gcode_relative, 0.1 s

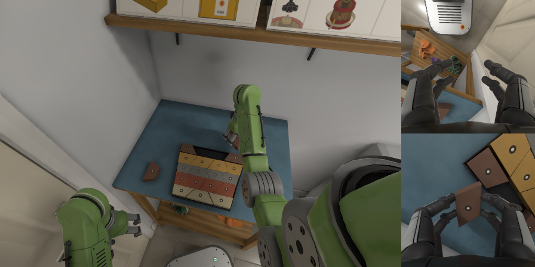R 523 -308 74, 0 -1 -100, -32 95 -1, 42, tips 19 -29 146, 18 29 146, -18 29 146, -18 -29 146. L 276 191 69, 0 0 -100, 0 100 0, 58, tips 19 37 146, 18 -37 147, -18 -36 146, -18 37 147. Base. Camera 105 -22 727, 59 -17 -79, -28 -96 0

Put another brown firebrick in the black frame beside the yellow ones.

T1 G91 G1 X1.2 Y27.1 Z-0.5 A-0.4 B0.2 C7.5 S26.6
T2 G91 G1 X0.0 Y0.0 Z0.0 A0.0 B0.0 C0.0 S58.1
